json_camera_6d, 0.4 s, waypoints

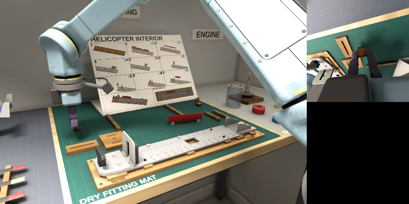R -204 51 548, 0 95 33, -45 -29 84, 18. Camera 287, 1 -95 -32
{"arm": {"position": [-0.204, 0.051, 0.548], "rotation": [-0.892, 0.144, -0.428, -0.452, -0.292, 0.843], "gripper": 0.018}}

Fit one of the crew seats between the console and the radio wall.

{"arm": {"position": [-0.176, 0.037, 0.521], "rotation": [-0.967, -0.086, 0.240, 0.255, -0.313, 0.915], "gripper": 0.000}}
